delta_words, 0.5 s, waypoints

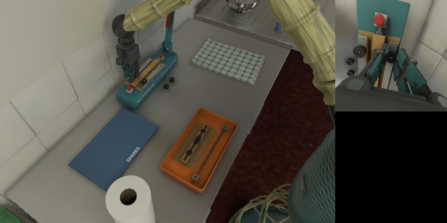R -162 741 802, 0 100 0, -80 0 60, 22. Base. Camera 832, -1 78 62, 100 1 0

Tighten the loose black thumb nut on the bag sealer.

R away 1 ccw 2 open 12 B500500500
